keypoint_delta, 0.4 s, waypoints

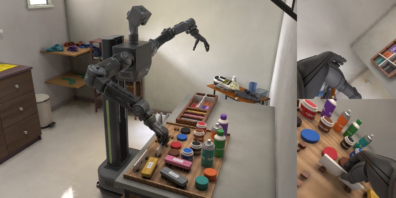R 66 678 1121, 5 100 -2, 92 -5 -40, 2, tips 13 33 105, 20 47 105, 5 47 105, -8 34 50, -17 33 45. L 378 389 1932, 0 100 0, -92 0 39, 81, tips 13 10 103, 18 -89 104, 3 -90 105, -11 -90 102, -24 -88 86. Base. Camera 734, 0 37 93, 100 0 0

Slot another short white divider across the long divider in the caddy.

R528473552504499497497500504t502515494i498492497m499494497r499501498l500501499 L500500501500500499500500499 B500500500
